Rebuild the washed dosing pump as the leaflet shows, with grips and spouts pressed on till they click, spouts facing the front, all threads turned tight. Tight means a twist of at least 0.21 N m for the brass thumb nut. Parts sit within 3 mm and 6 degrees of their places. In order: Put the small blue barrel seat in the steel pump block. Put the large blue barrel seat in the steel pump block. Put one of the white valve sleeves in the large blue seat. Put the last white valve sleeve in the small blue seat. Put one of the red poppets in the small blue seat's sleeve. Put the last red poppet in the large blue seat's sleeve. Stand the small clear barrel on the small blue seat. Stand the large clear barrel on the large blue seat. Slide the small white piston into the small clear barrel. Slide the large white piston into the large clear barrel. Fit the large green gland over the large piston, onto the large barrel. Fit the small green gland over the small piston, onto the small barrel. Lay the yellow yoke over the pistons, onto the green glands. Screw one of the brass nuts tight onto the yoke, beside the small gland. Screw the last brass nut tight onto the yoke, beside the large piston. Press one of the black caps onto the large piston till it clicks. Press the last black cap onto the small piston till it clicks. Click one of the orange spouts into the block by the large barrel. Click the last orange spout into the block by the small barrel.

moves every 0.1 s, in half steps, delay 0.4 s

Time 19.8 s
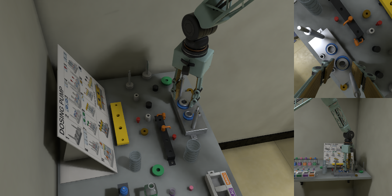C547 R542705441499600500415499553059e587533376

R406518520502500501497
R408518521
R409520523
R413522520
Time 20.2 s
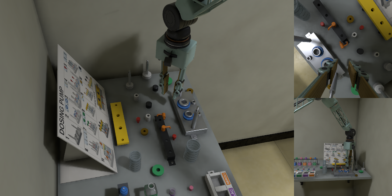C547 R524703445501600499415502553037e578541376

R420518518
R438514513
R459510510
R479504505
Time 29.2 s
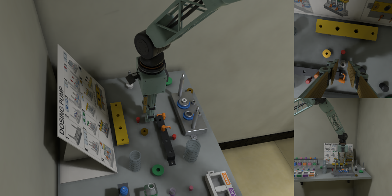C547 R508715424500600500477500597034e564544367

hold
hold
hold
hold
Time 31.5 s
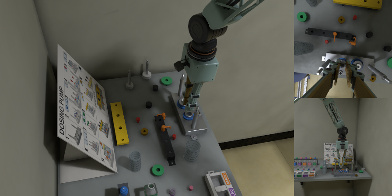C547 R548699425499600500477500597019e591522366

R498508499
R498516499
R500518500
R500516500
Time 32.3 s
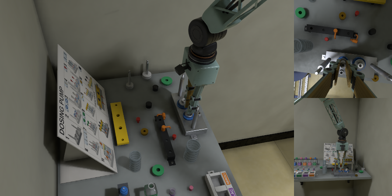C547 R548704425500600500477500597019e590525367

R500510500
hold
hold
R500500500500500500510
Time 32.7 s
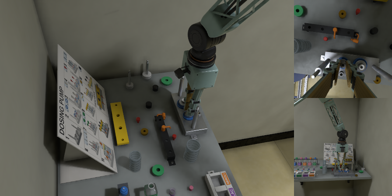C547 R548707425500600500477500597019e588527369

R500500500500500500508
hold
hold
hold
hold
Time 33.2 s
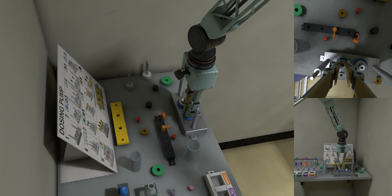C547 R548708425500600500477500597023e588527369

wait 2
R500478500
R497454501
R484436499
R465442498
R437476493
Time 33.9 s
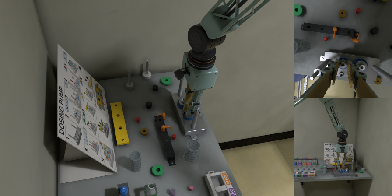C547 R548706425500600500477500597027e589526368

R414514492500500500503
R401536492
R402536491
R401532492
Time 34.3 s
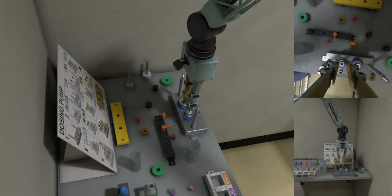C547 R543695425500600500478500597027e588522363

R402534491
R405534490
R411532492
R431524494
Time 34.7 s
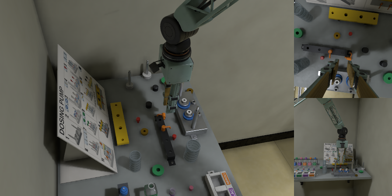C547 R522701423501600500478500597030e574532363

R455516495
R480508498
hold
R498502499
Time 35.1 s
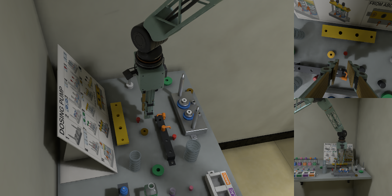C547 R502708421501600500478501597030e562542363

hold
R500504500
R500516500
R498530499
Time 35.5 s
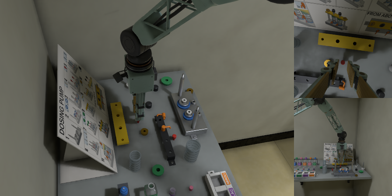C547 R498709421500600500478500597030e561543363

R498532499
R500522500
R500510500
hold
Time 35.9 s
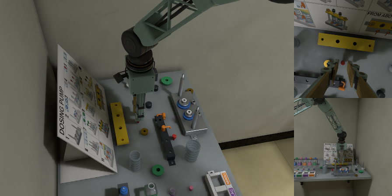C547 R498712421500600500477500597030e560545364

hold
R500500500500500500481
R500500500
hold
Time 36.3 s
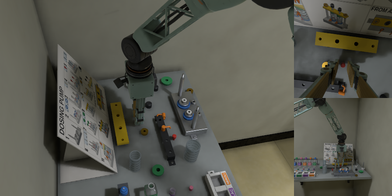C547 R498716421500600500477500597030e559547365

hold
hold
hold
hold
R500500500500500500495
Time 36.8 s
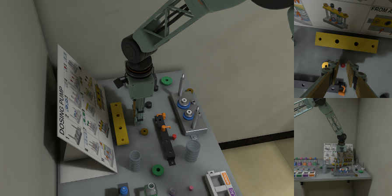C547 R498716421500600500477500597015e559547365

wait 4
R510484500
R525466503
R554456506
R581460510
R598466509
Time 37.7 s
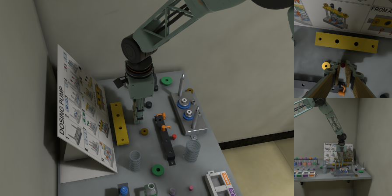C547 R499714421500600500477500597015e559546364

R601468509
R601470509
R601470509
R598472509
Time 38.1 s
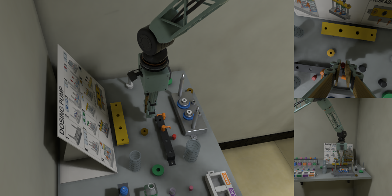C547 R514706422498600501477499597015e571535364

R594476509
R570488507
R547500506
R522504503
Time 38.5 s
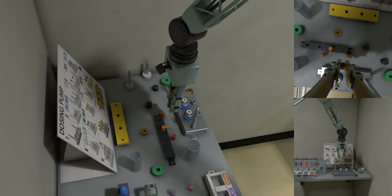C547 R536700424498600501477499597015e585525364

hold
hold
hold
R500510500
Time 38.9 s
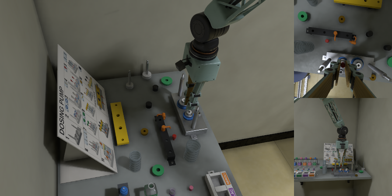C547 R548698425499600500478500597015e592522365

R501520498
R500522500
R500518500
R500520500
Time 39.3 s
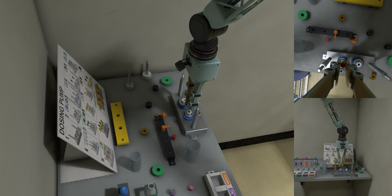C547 R548700425500600500477500597015e591522365

R500520500
R500512500
hold
hold
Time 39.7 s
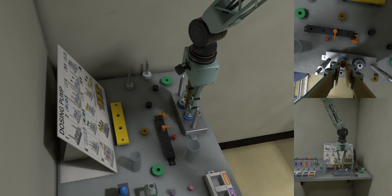C547 R548704425500600500477500597015e589525367

R500500500500500500510
R500500500500500500508
hold
hold
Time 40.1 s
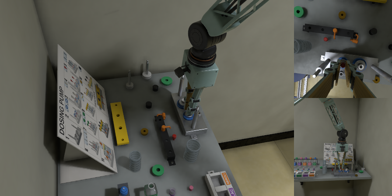C547 R548705425500600500477500597015e589526368

hold
hold
hold
hold
R500480500
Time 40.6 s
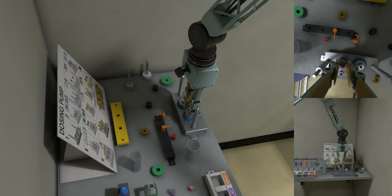C547 R548705425500600500477500597023e589526368

R498454499
R496426495500498500500
R492414487
R485410473498496499500
R476424457498496499500
R469484450498496499500
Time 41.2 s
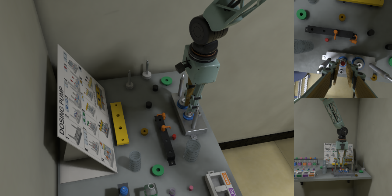C547 R547696425499600501477499597023e592520363

R469544447498494499503
R470580452498494499503
R474584453498494499503
R475582456
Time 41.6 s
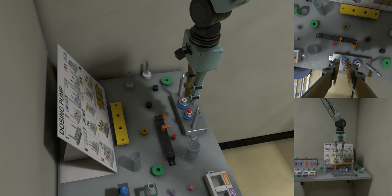C547 R542684415500600501474499597023e594512353

R480578459499496502500
R483558471
R491538484
R497520493499498502500
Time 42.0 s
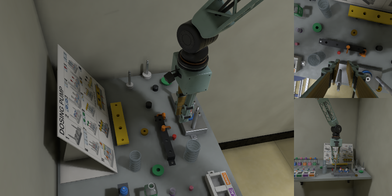C547 R536702405501600500470500595026e583520355

R499506497
hold
hold
R500518500
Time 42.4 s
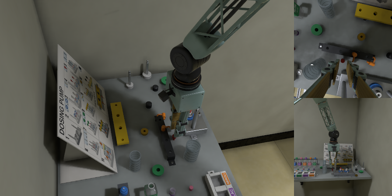C547 R534710402501600500469500595026e577525357

R498534499
R498534499
R501520498
R500510500
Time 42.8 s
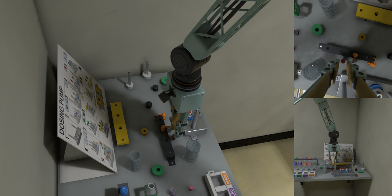C547 R534712402500600500469500595026e577525358

hold
R500498500
R500498500500500500485
R500500500
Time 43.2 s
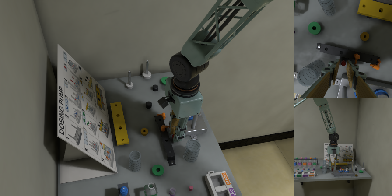C547 R534716402500600500469500595026e574529360

hold
hold
hold
hold
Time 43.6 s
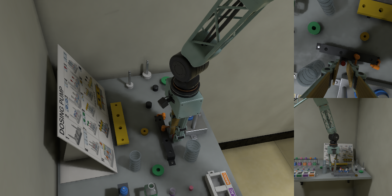C547 R534716402500600500469500595020e574529360

R500500500502500501495
hold
R500500500500500500500
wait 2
R500480500
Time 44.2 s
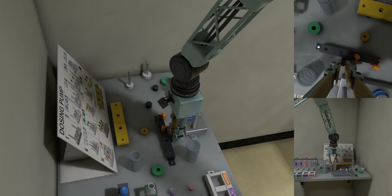C547 R534716402500600500469500595015e575528360

R501460506
R506440519
R512438540
R519448564
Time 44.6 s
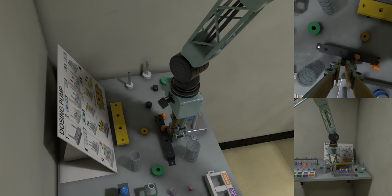C547 R534716402500600500469500595015e575528359

R526468586
R528480597
R528482597
R527488594
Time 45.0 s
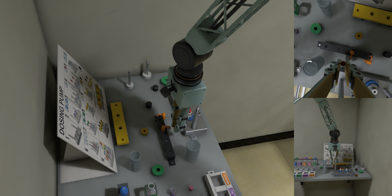C547 R536703408500600500468500595015e583522358

R526496586
R520502567
R514506543
R507508522
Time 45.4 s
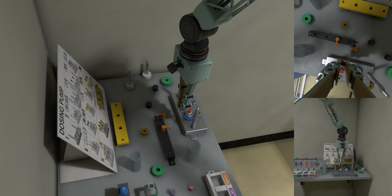C547 R542698428500600498468501595015e589525368

hold
hold
hold
R498510499
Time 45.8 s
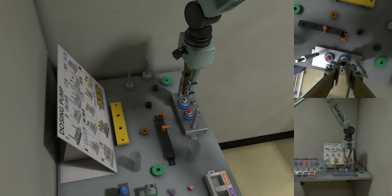C547 R545698441500600499469501595015e591529373

R499518497
R500522500
R501520498
R500520500
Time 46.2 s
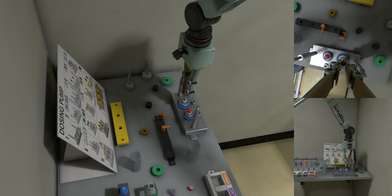C547 R545699441500600500468500595015e591529373

R500520500
R500512500
hold
hold
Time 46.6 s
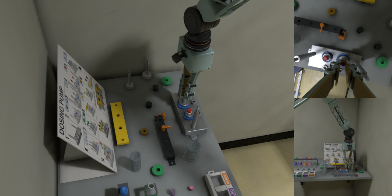C547 R545703441500600500469500595015e589532375

hold
R500500500500500500510
R500500500500500500508
hold
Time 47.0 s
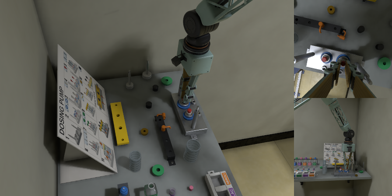C547 R545705441500600500469500595015e589532376

hold
hold
hold
hold
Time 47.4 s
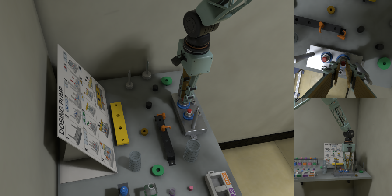C547 R545705441500600500469500595025e589532376

hold
R500476500
R496456492500500500507
R476456464
R455476435500500500512
R443490417
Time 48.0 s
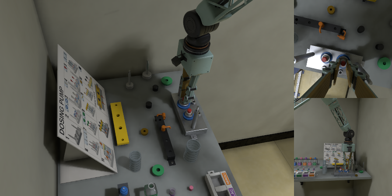C547 R545704441500600500469500595023e589531375

R439494412498500499507
R438498414
R439500412497500501507
R440500410
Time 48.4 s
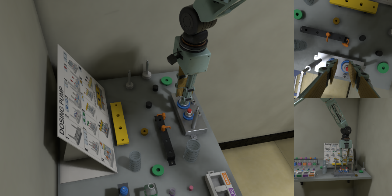C547 R537697429500600501469499595037e586525365

R441498413
R441498413
R438498414497500501503
R439498412
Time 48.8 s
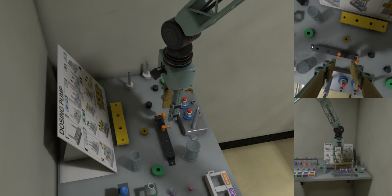C547 R524697409500600501469499595052e577522354

R441498413
R443500417
R445500421
R458500437
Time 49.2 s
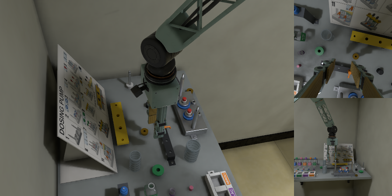C547 R510696390501600501469499595055e569521342

R472500459
R486502481
hold
hold
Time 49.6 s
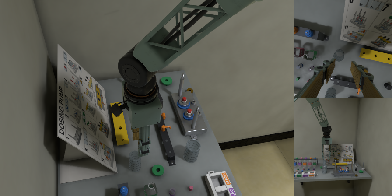C547 R498696372501600501469499595055e562521332

hold
hold
hold
R498514499
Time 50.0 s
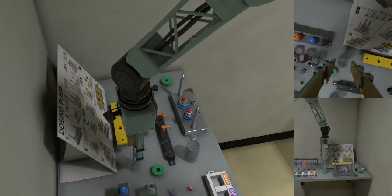C547 R497696371501600500469500595055e562521331

R499528497
R498540499
R500540500
R500532500
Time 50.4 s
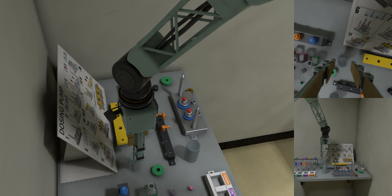C547 R497698371500600500469500595055e561522332

R500520500
R500506500
hold
hold
